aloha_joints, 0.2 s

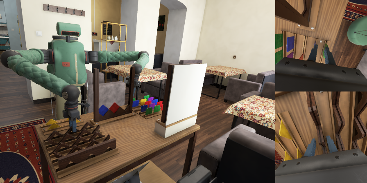R joints 97 22 -112 63 -75 75 119, 1000 -137 46, 0 0 -100, 99 15 0, 36. L joints 104 60 -107 104 -79 76 140, 771 357 120, 2 -16 -99, -99 -15 0, 24. Torso joints 523. Base. Camera 1874 -270 554, -81 50 -31, 50 86 8
[1.807, 1.051, -1.863, 1.813, -1.382, 1.333, 2.442, 0.22, 1.694, 0.378, -1.955, 1.094, -1.310, 1.317, 2.085, 0.33, 0.523, 0.000, 0.000, 0.000]

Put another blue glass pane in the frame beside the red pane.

[1.758, 1.086, -1.847, 1.751, -1.355, 1.282, 2.337, 0.22, 1.694, 0.379, -1.955, 1.093, -1.310, 1.317, 2.084, 0.33, 0.523, 0.000, 0.000, 0.000]
